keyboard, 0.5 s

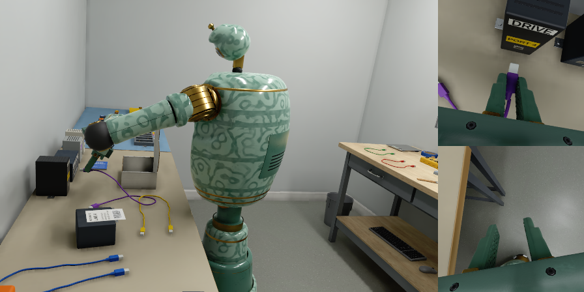R -15 503 1894, -24 90 36, 84 1 54, 35. L -455 516 1355, -47 88 -9, -22 -2 98, 14. Base. Camera 627, 3 26 96, 99 -11 0

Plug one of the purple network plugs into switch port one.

L> a8 f33 w91 x14
